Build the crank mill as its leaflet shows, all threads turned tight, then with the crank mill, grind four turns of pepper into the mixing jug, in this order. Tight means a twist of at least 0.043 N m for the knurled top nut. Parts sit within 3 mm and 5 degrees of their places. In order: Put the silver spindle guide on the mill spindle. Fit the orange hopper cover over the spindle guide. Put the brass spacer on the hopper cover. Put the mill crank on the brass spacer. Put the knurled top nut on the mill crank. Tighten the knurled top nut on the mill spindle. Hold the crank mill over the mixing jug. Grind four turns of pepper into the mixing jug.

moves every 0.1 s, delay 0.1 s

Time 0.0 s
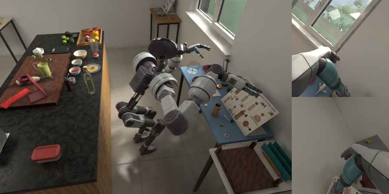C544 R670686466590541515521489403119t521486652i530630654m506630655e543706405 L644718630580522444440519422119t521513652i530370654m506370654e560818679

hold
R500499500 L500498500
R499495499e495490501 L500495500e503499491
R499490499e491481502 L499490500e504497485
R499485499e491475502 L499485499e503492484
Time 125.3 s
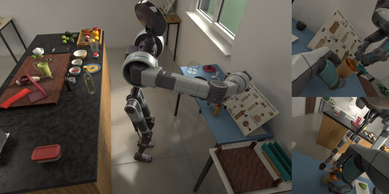C544 R654757505500600500400500505010t522539653i534569654m509569654e602675438 L654784506526526407404500473044t522476653i533412655m510411654e522786616

R500500499500552499500t501511497i498495498m499493497e481505458
R500501498501554500500t501513497i498494498m499492497e477502453
R500500500501554500500t501515496i498493498
R500500501501553499500m500492497e470495451
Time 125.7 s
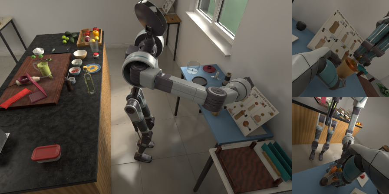C544 R654757505500600499430501571009t522539653i533569654m508568654e596676424 L654784506525526407404500474044t522476653i533411655m510411654e523785616

R500500500501553499500
R501500499501552499500e471481459
R500500499502546499500 Lt504464490i499517496m498518494
R500500500502540498500e482470480
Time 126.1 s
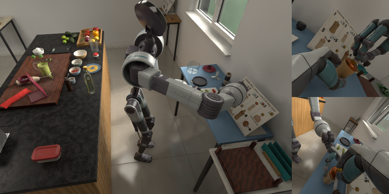C544 R654757505499600498497502600009t522538653i533569654m509568655e585671407 L654784506525526407404500474044t522476653i533411655m510411654e523786616

R500500500501534498500
R500500500501526499500e494464499
R500500500501519499500
R500500500500516499500
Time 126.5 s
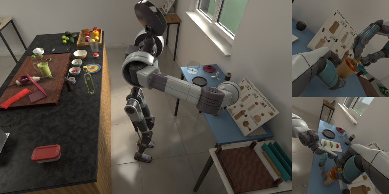C544 R655757505499600500540500591009t522538653i533569654m509568655e580658402 L654784506526526407404500474044t522476653i534412655m508411654e522785616

R500500500500515499500
R500500500500515499500
R500500499500515500500
R500500499499515500500e506466522
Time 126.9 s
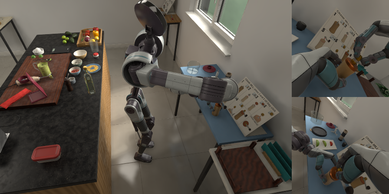C544 R655757505500600500560500580009t522538653i533569654m509568655e581644407 L654784506526526407404500474044t522476653i534412655m508411654e522785616

R500500500499516500500e502486509
R500500500499517500500t500515496i499494498m499491496e497513490
R500500499500517499500e493532478
R501501498500518499500e493539477
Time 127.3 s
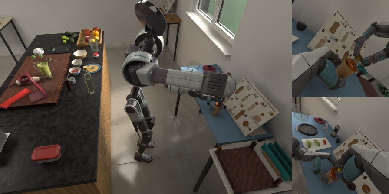C544 R654757506499600500577501564009t522539653i534569654m509568655e582638410 L654784506526526407404500474044t522476653i534412655m508411654e522786616

R501500499500518499500e495538481
R501500500499520500500
R500500500499529500500
R501500500499540499500e511520509
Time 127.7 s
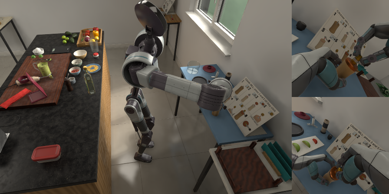C544 R655757505499600500592501540009t522539653i534569654m509568655e580652403 L654784506526526407404500474044t522476653i534412655m508411654e522786616

R500500500499547499500
R500500500499551499500e525513531
R500500500498553499500
R500499500498553500500e530511544
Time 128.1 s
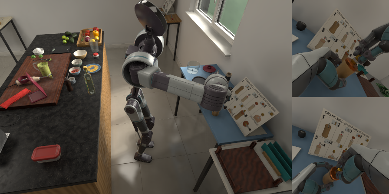C544 R655757504500600502596500472009t522539653i534569654m509568655e586659409 L654784506526526407404500473044t522476653i534412655m508411654e522786616

R500500500498553501500e529506548
R500499500497554501500e526506548
R499499500497554501500e522514544
R498500501498553501500e519510540
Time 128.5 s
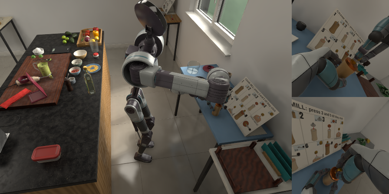C544 R655757504501600502549501413009t521539653i534569654m509568655e597663427 L655784506526526407404500473044t522476653i534411655m508411654e522786616

R499499500498538501500e513499531
R499499500498517501500i499495498m499491495
hold
hold
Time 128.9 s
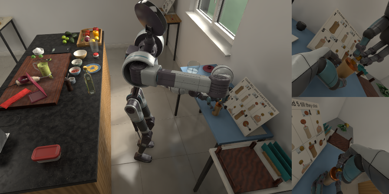C544 R655757504501600500508500400009t521539653i534569654m509568655e602665438 L655784506526526407404500473044t522476653i534411655m508411654e522785616

Rt499510497i499497499m499493496
hold
hold
R500498500
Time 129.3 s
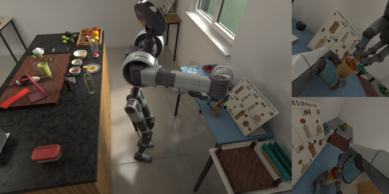C544 R654757504500600500508500400010t521538653i534569654m508568654e602665438 L654784506526526407404500473044t522476653i534411655m508411654e522785616

hold
Rt500511497
hold
Lt502464490
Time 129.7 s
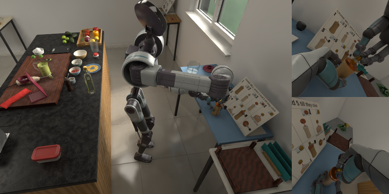C544 R655757504500600500508500400010t521538653i534569654m508568654e602665438 L654784506526526407404500473044t522476653i534411655m508411654e522785616

Rt500507498i500498499m500496497
R500499500500498500500t500502500i500499500m500499500
R500498500500496500500t500499500i500501500m500501500
R499498500500495500500
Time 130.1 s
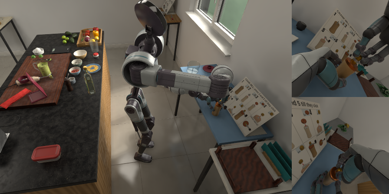C544 R655757504500600500510500400011t521538653i534570655m508569655e602665438 L654784506526526407404500473044t522476653i534411655m508411654e522785616

R499499500500489500500t500499500i500501500
R501500500500472500500i500501500m500501500e494486485
R501500500501457501500t500496500i500504500m500504500
R500500499501449501500t500493500i500510500m500512500e482479466
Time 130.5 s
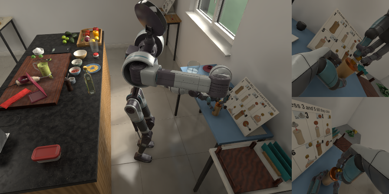C544 R655757504500600500538500407014t521536653i534571655m508570655e601662435 L654784506526526407404500473044t522476653i534412655m508411654e522786616

R500500499501448500500i500510500m500514500
R500499500501447500500t500498500m501508500e475484459
R499502501502447500500t500502500e473488457
R499500501502448500500t500503500
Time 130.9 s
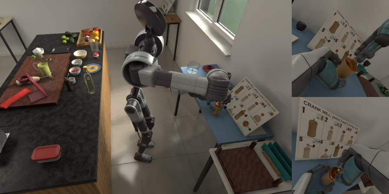C544 R655757505499600498591500459031t521530653i534581655m509583654e593654421 L654784506526526407404500474044t522476653i534412655m508411654e522785616

R499500500502449500500t500503500e472492462
R500499499503452500500
R500499500503455501500t500502500e482483483
R500500500502466501500t500501500
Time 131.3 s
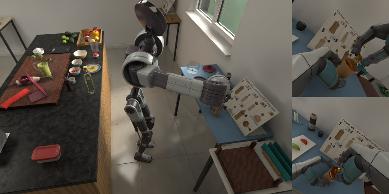C544 R655757505500600498596501529028t521533653i534581655m509582654e583650407 L654784506526526407404500474044t522476653i534412655m508411654e522786616

R501499500502477500500
R500501500502484501500e500485505
R500500499501486501500
R500499500501486500500
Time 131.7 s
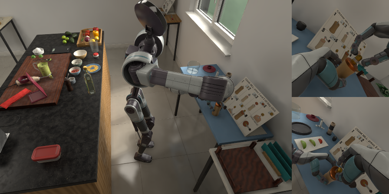C544 R655757505500600499581500559027t521534653i534581655m509582654e581643407 L654784506526526407404500473044t522476653i534412655m508411654e522786616

R500499500501486500500
R500500500501486501500e504481515
R501499500500486501500e502500503
R501501501500485500500
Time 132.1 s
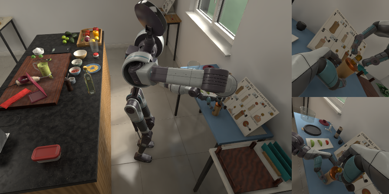C544 R655756505500600500567500575027t521534653i534581655m509582654e582634413 L654784506526526407404500473044t521476653i534412655m508411654e522786616

R499501500500484500500e493548471
R499501499501484501500
R500500499501484501500
R500500501501483500500
